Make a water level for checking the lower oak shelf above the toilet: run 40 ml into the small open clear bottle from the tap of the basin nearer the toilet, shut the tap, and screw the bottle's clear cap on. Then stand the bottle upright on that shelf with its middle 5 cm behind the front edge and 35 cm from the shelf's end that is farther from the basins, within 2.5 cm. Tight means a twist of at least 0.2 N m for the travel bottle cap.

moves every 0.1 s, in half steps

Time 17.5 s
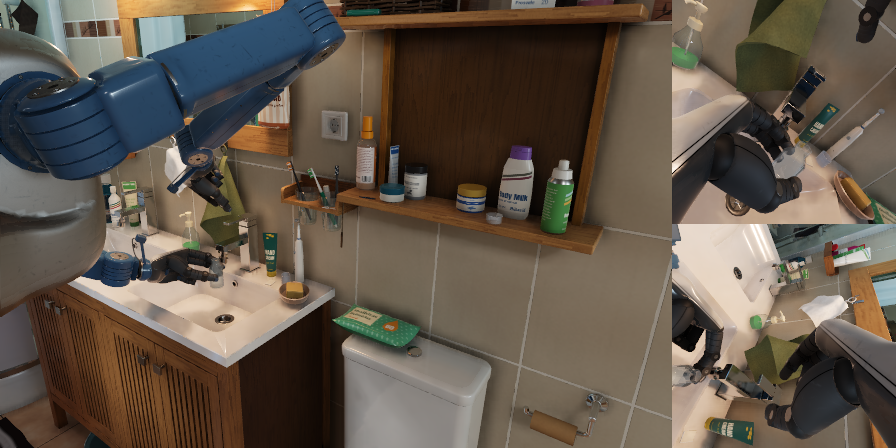C520 R415606592544578545428500570025t522534677i522600678m509562605r486557594l469556584e487492497 L408661584594534495494500400034t522461676i534406677m509406677r486439580l469441573e246608545

R476538534516472489500e527608509 L479556531500490500500e508556416
R486526522511480494500e522582502 L485536520e510540439
Re517548497 L493516507e509522469
R500502498 Le508508491
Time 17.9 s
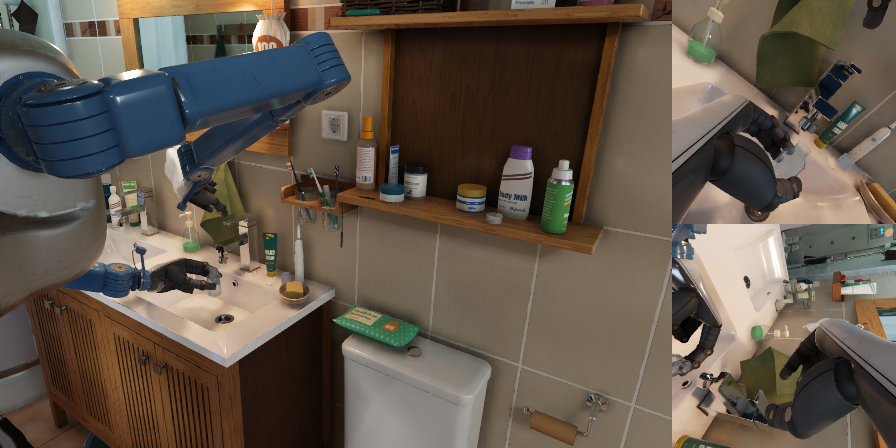C520 R410612598541571557419501558025t522534677i522600678m509562605r486557594l469556584e490507499 L405670589594534498498500400034t522461676i534406677m509406677r486439580l469441573e246616532

hold
hold
hold
hold
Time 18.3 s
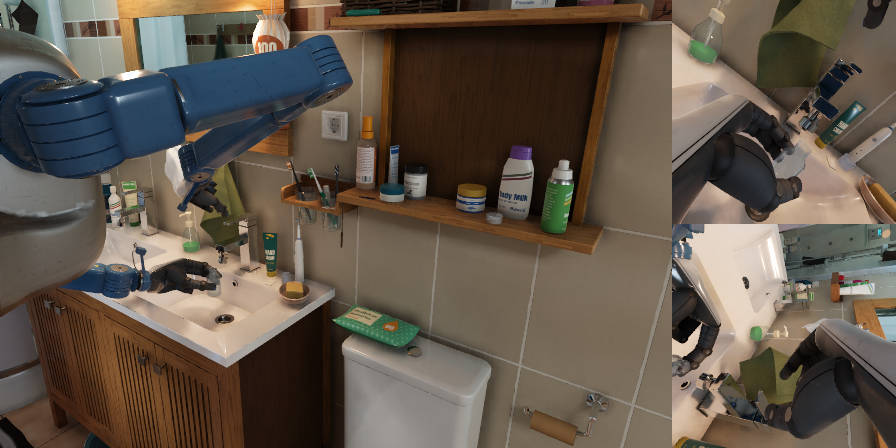C520 R410612598541571557419500558025t522534677i522600678m509562605r486557594l469556584e491508498 L405670589594534499499500400034t522461676i534406677m509406677r486439580l469441573e246616532

R505498495 L502494498t501478494
L503494496
R505498495
hold
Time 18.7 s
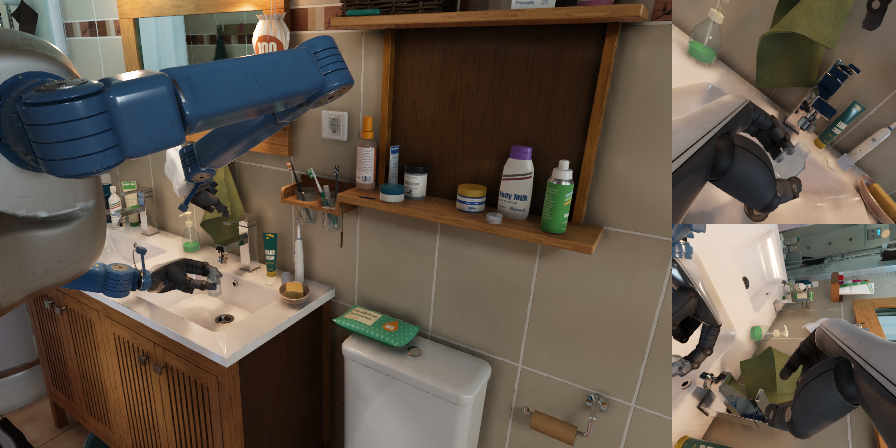C520 R411612598541571557419500558025t522534677i522600678m509562605r486557594l469556584e492508497 L405670589594534499499500400034t521461676i534406677m509406677r486439580l469441573e247616532

hold
hold
R506514513500500498500 L508506515e517514493
R511532528e501548508 L515512533e531526485
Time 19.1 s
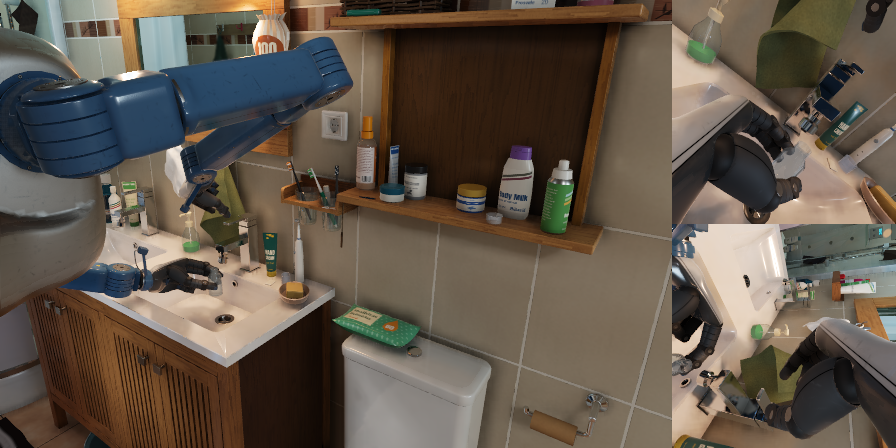C520 R412614600541571557419500558025t522534677i522600678m509562605r486557594l469556584e491509498 L406671592594533499499500400034t521461676i534406677m509406677r486439580l469441573e248617531

R516544537e505574505 L520512540e537530486
R522546538502500500500e503566505 L522506540e536524494
R519536532e499544506 L519500534e532516503
R513522518 L514496523e525510506
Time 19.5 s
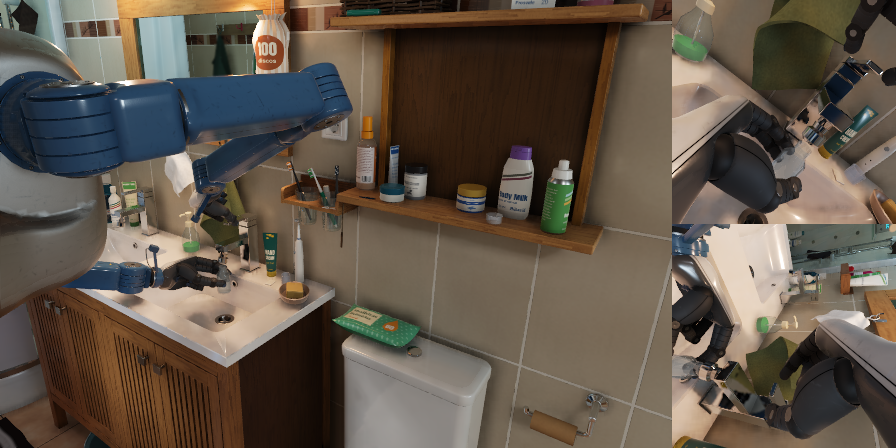C520 R416623608542571557419501558025t522534677i522600678m509562605r486557594l469556584e491520499 L410672599594533498498500400034t521461676i534406677m509406677r486439580l469441573e254622529

R507508507 L504498511
R502500498
hold
R501498496
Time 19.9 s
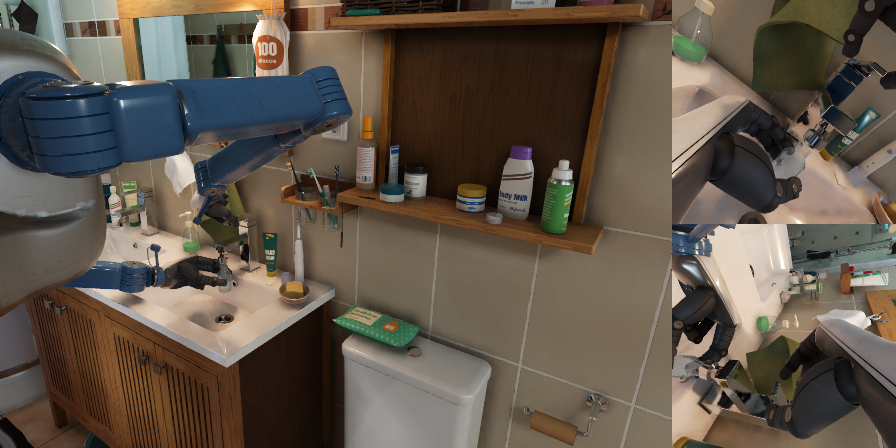C520 R416624609541570558419500558025t522534677i522600678m509562605r486557594l469556584e492522499 L410672601594534499499500400034t521461676i534406677m509406677r486439580l469441573e256623529

hold
hold
hold
L501498496
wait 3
Rt500504500i500496500
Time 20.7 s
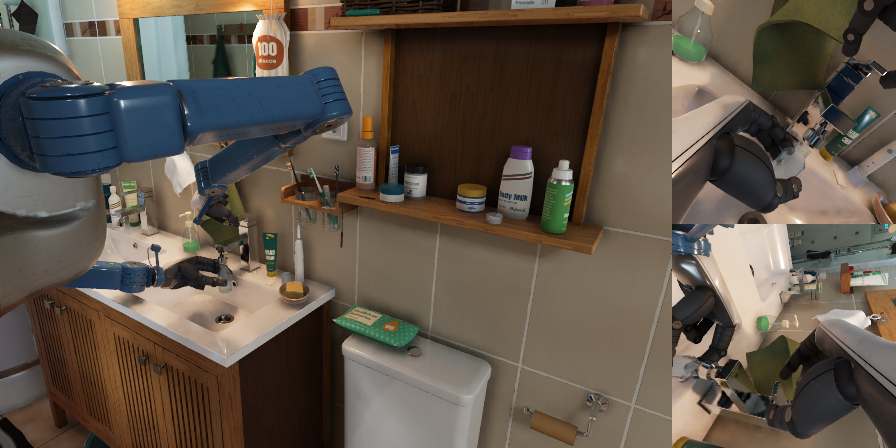C520 R416624609541570558419500558025t522534677i522600678m509562605r486557594l469556584e492522499 L411673601594534499499500400034t521461676i534406677m509406677r486439580l469441573e256623529

Rt500508500i500492500
Rt500510500i500489500
Rt499511500i500489500
Rt500499500i500494500
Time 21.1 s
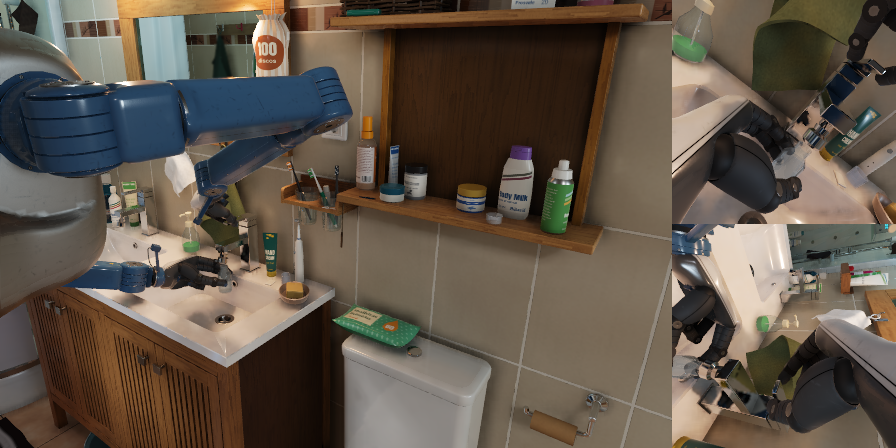C520 R417624609541571558419500558011t522543677i522589679m509562605r486557594l469556584e492522499 L411673601594534499499500400034t521461676i534406677m509406677r486439580l469441573e256623529

Rt500500499
Rt501505498i501494498m500500499r500500499
Rt501514497i502487496m500500496r500500496l501500497
Rt501519495i503482494m500500495l501501496
